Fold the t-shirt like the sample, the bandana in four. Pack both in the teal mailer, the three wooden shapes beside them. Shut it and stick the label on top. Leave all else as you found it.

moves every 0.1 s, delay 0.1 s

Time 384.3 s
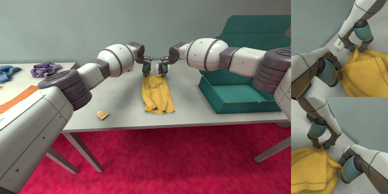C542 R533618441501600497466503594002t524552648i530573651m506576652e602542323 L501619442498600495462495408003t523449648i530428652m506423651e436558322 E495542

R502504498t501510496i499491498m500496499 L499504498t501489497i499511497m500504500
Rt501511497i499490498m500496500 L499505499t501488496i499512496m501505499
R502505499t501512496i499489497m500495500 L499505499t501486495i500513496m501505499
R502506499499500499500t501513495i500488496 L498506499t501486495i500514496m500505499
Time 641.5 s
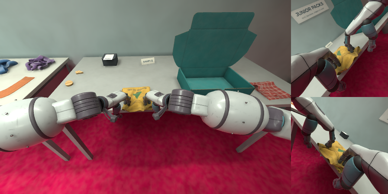C542 R506619355485595527453469583062t521516653i530599655m505599654e640579286 L470619353512595528463531413062t521483654i530402655m506400655e349574260 E495542

R501507490512500507500 L501508491514500494500i500501500
R501508492512500507500i501499499 L501508492514500494500
R500508494512500507500m501500500 L501507493513500495500i499501500m500500499
R500507495512500507500 L501506494512500495500
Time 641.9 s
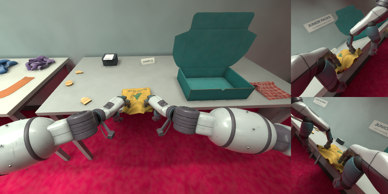C542 R506621352476587543457451576062t521516653i530599655m505599654e644587276 L470621350520587546466550420061t521483654i530402655m506401655e348583250 E495542

R500506496511500506500i500499500 L501507496512500495500i499501500
R500506497510500506500 L500506498511500496500
R500504499507500504500 L500504499507500497500i500500499
hold
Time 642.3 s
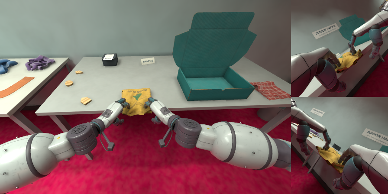C542 R506623351469578554462437568062t521516653i530599654m506599654e645594268 L471623349525578558470563429062t521483654i529401655m506401654e348590242 E495542

hold
Ri499500500m499500500 Lm500500501
hold
Li500500501
hold
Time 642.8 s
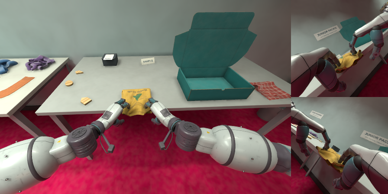C542 R506623351468577556462436567062t521516653i529599655m505600654e645594268 L471623349525577559470564429062t521483654i529401655m506401655e348591242 E495542

Rt501502500i500498500m500498500 Lt500498500i500502501m500502500
R499500501m500499500 L501499502i500501500m500501500
R499499501t501508500i500495500m500497500 L501498503500501500500t501492499i500505499m500503499
R499498502t500502500i500497500 L501498503t500498500i500503500m500503500
R499498502t500504500i500495500m500495500 L501499502t500498500m500502500
R499499502t500503500m500495500 L501499502t500490499i500507500m500504500
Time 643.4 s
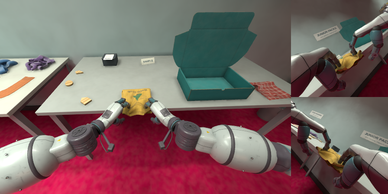C542 R506622351468577556462436567054t522521653i529595655m505597654e644594268 L471622350526576559470564430054t522478653i529404654m506404654e348591243 E495542

R499499502t500502500i500498500m500499500 L501498502t500498500i500503500m500502500
R498498502t500511498i500493499m500497499 L501498502t500496500i500505500m500505500
R498498502t500501500i500497500m500497500 L501498502t500499500i500505500m500505500
R499498502t500503500i500495500m500495500 L501498503t500497500
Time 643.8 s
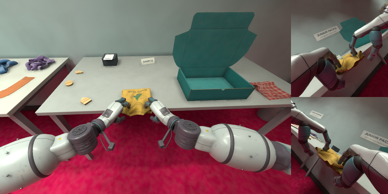C542 R505622352468577556462436567044t522527652i529590654m505593654e644594269 L472621350526577559470564430046t522474653i529409655m506408654e349590244 E495542

R499498502t500501501i500496501 L501498503t500497500i500506500m500505500
R499498502501499500500m500495500 L501498502t500497500m500505500
R499498502t500503500i500495500m500495500 L501499502t500497500i500505500m500505500
R499499502500500500500t499504500i501495499m500495500 L501499502t500496500i500504500m500505500
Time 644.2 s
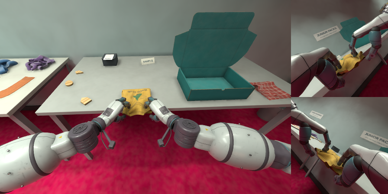C542 R505621353468576556462435566037t522529653i529586655m505588654e644594270 L472621351526577559470564430036t522471653i529414655m506414654e349590245 E495542

R498498502t499504500i501494499m500495500 L501499501i500505500m500505500
Rt500504500i500495500m500495500 L501498501t500496500i500505500m500505500
R499498500t500504500i500496500m500495500 L501498501t499496500i501505500m500505500
Rt500504500i500496500m500495500 L501498500t499496500i501505500m500505500
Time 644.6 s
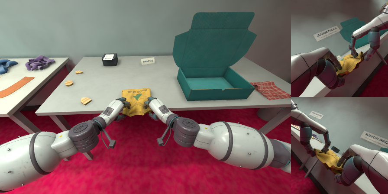C542 R504620353468576556462436566027t521533653i530580655m505582654e643594270 L473620352526576559470564430027t522467653i529419655m506419655e349590245 E495542

R499498500t500504500i500495500m500495500 Lt500496500i500505500m500505500
R499498500t500504500m500495500 L501498499t500496500
R499497499t500504500i500495500m500495500 L501497500t500496500i500504499m500504500
Rt500504500m500496500 L501497500t500495500i500504499
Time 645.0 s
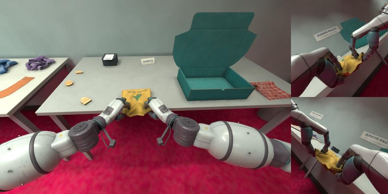C542 R504619353468576556462436566018t522538653i530576655m505577655e643594271 L473619352526576559470564430018t522462653i530424655m506424655e349590246 E495542

R500498499t500505500i500496500m500495500 L501498500t500495500i500505500m500504500
R500499500t500505500i500497500 Lt500495500
R499499501t500505500i500496500m500495500 L501499500t500495499i500503499m500503499
R499499501t500505500i500494500m500494500 L501499501t501484495i500511496m500507497
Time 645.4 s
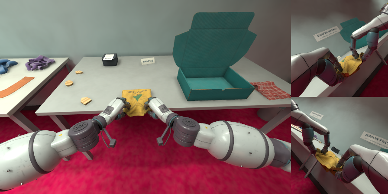C542 R504618353468576556462436566008t522543653i530572655m505572655e643594271 L473618352526577559470564430009t522457654i530428655m506428655e349590246 E495542

R499498502t499505500i500494500m500493500 L501498502t503474490i499517493m501511496
Rt499506500i500493500m501493499 Lt503474490i499517493m501510496
Rt499505499i500492498m501492498
Rt500512497i499491497m501493497
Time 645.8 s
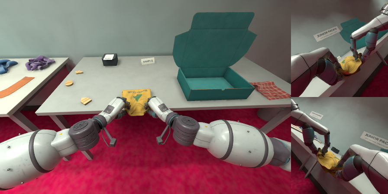C542 R503618354468576556462436566004t522544655i530568656m505568656e642594272 L474617352526576559470564430001t522453652i529431654m506431654e349590247 E495542

Rt502524492i499484494m501489495 Lt503476490i500517493m500509496
Rt503536486i499480491m501486493
Rt504537486
Lt503476490
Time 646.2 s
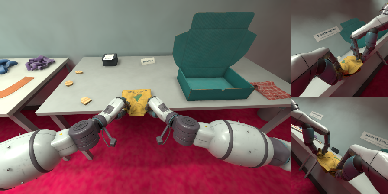C542 R503618354468576556462435566001t521543655i528562655m506565655e643594272 L474617352526576559470564430001t522452652i530431654m506431654e350590247 E495542

Rt505536486
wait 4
R500497500 L500496501
R500491501e501493505 L500491501
R500485502e502490508 L500484501e497489507
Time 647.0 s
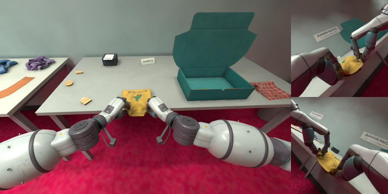C542 R503617353468576556462436566000t519543655i526562654m506564655e643593272 L474616352526576559470564430001t522452652i530431654m506431654e349589247 E495542

R500481502t505537486 L500481502
R499479502499500500500 L500478503499500501500
R499478504 L500478504
R499478505499500499500 L500479505499500501500
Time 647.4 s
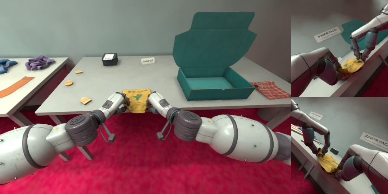C542 R503608354468577555462436567000t519542655i526562654m506564655e643588276 L474608353525577559469564429001t522452652i530431654m506431654e348584250 E495542

R499480506 L500480506
R499479507499500499500e499485512 L499479507499500500500
R499481508 L499480508498500500500
R500484507499500500500 L499484507
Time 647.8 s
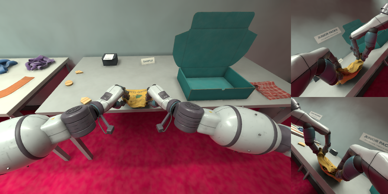C542 R503600357469578555461437567000t519542655i526562654m506564655e642583280 L473600356525578557469563428001t522452652i530431654m506431654e348579254 E495542

R500490505 L500490505e500490507
R500494503499500500500 L500495502
hold
L500500500
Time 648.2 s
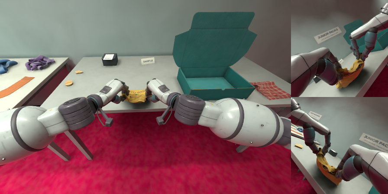C542 R503596359469579553461438568000t519542655i526562654m506564655e642582282 L473596358525579557469562428001t522452652i530431654m506431654e348576256 E495542

hold
hold
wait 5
R500494503 L500493503
R500486506500500499500 L499486506499500501500
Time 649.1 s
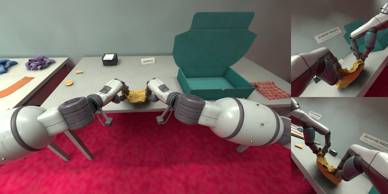C542 R503596359469579553461438568000t519542655i526562654m506564655e642581282 L473595358525579557469562428001t522452652i530431654m506431654e348576256 E495542

R499478510 L499478510
R499473512499500499500e497482514 L499473512
R499471513e497481514 L499471513499500500500
R499470513499500500500e495481514 L499471513
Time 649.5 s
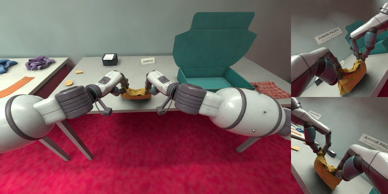C542 R502586364470580553460439569000t519542655i526562654m506564655e641575287 L473585363524580556468561427001t522452652i530431654m506431654e348570261 E495542

R499470513499500500500e496482513 L499471513499500501500
R499470514499500499500 L499471514499500501500
R499471514 L499470514
R498471514499500500500 L499471514499500500500e503481512
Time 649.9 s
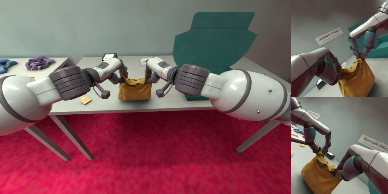C542 R502573370471581552460441570000t519542655i526562654m506563655e639568292 L472573368523581554468559426001t522452652i530431654m506431654e349563266 E495542

R499471514i503481492 L499471514e502480511
R499471515 L499471514
R499472514 L499471514
R499472515e495484510 L499471515
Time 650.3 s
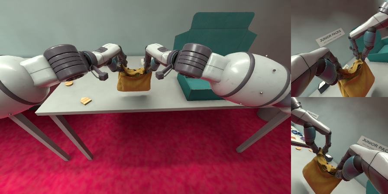C542 R501562376471581551460441570000t521542655i528562654m506563655e636562297 L472561375523581554468559426001t522452652i530431654m506431654e351556271 E495542

R499471515e494482510 L499472515
R499472514 L498473514
R499477511 L498477511
R499485508 L499484507
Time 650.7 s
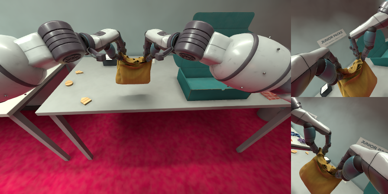C542 R501552381471581551460441570000t521542655i528562654m506563655e634557300 L471552380523581554468559426001t522452652i530431654m506431654e353552274 E495542

R499492504 L500491504
hold
R500500500
L500500500
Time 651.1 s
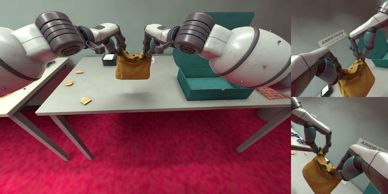C542 R501549382471581551460441570000t521542655i528562654m506563655e633555302 L471549381523581554468559426001t522452652i530431654m506431654e353550276 E495542

hold
hold
hold
hold
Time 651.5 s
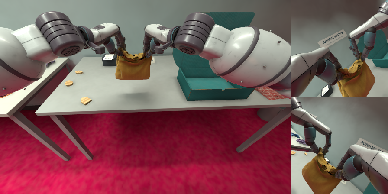C542 R501549382471581551460441570000t521542655i528561654m506563655e633555302 L471549381523581554468559426001t522452652i530431654m506431654e353550276 E495542

hold
hold
hold
hold
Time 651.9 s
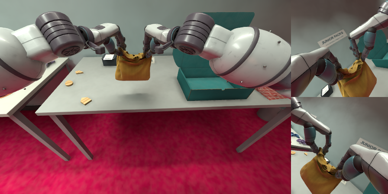C542 R501549382471581551460441570000t521542655i529561654m506563655e633555302 L471549381523581554468559426001t522452652i530431654m506431654e353550276 E495542

hold
hold
hold
hold
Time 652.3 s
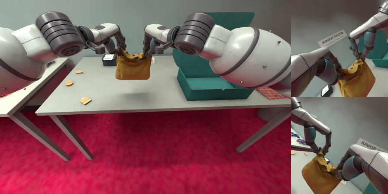C542 R501549382471581551460441570000t521542655i529561654m506563655e633555302 L471549381523581554468559426001t522452652i530431654m506431654e353550276 E495542

hold
hold
hold
hold
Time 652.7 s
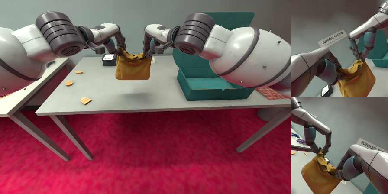C542 R501549382471581551460441570000t521542655i529561654m506563655e633555302 L471549381523581554468559426001t522452652i530431654m506431654e353550276 E495542

hold
hold
hold
hold
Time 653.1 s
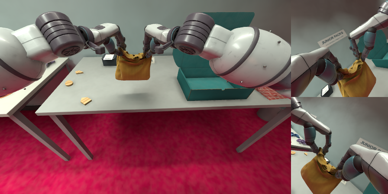C542 R501549382471581551460441570000t521542655i529561654m506563655e633555302 L471549381523581554468559426001t522452652i530431654m506431654e353550276 E495542

hold
hold
hold
hold
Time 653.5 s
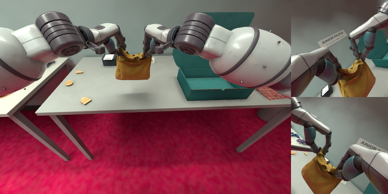C542 R501549382471581551460441570000t521542655i529561654m506563655e633555302 L471549381523581554468559426001t522452652i530431654m506431654e353550276 E495542

hold
hold
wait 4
B500498500
B500495500
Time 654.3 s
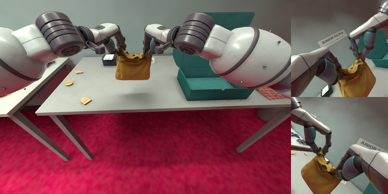C542 R501549382471581551460441570000t521542655i529561654m506563655e633555302 L471549381523581554468559426001t522452652i530431654m506431654e354550276 E495542

B501491500
B501488500
B501484500
B501482500
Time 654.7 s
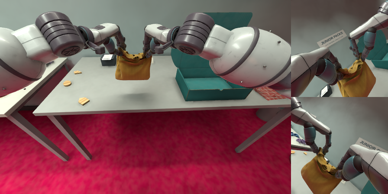C542 R501549382471581551460441570000t521542655i529561654m506563655e633555302 L471549381523581554468559426001t522452652i530431654m506431654e354550276 E495542

B501479501
B502477501
B502474500
B502471500
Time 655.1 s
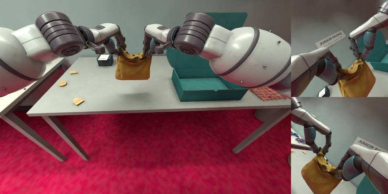C542 R501549383471581551460441570000t521542655i529561654m506563655e633555302 L471549381523581554468559426001t522452652i530431654m506431654e354550276 E495542

B502469500
B502467501
B502465500
B502464500
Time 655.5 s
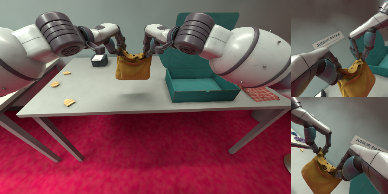C542 R501549383471581551460441570000t521542655i529561654m506563655e633555302 L471549381523581554468559426001t522452652i530431654m506431654e354550276 E495542

B503462500
B503461501
B503460501
B503459501
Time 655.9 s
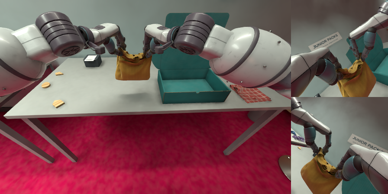C542 R501549382471581551460441570000t521542655i529561654m506563655e631555301 L471549381523581554468559426001t522452652i530431654m506431654e351550275 E495542

B503459500
B503458500
B502458500
B503459501
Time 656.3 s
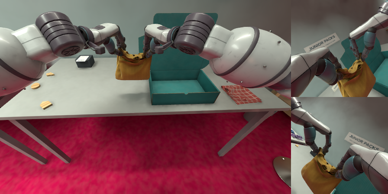C542 R501549382471581551460441570000t521542655i529561654m506563655e633555302 L471549381523581554468559426001t522452652i530431654m506431654e353550276 E495542

B503460501
B503460501
B502461500
B502462500
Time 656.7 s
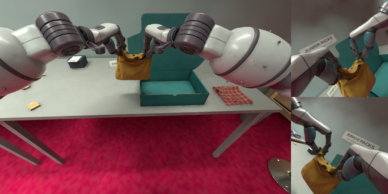C542 R501549382471581551460441570000t521542655i529561654m506563655e633555302 L471549381523581554468559426001t522452652i530431654m506431654e353550276 E495542

B502463500
B503465501
B503467501
B502469500
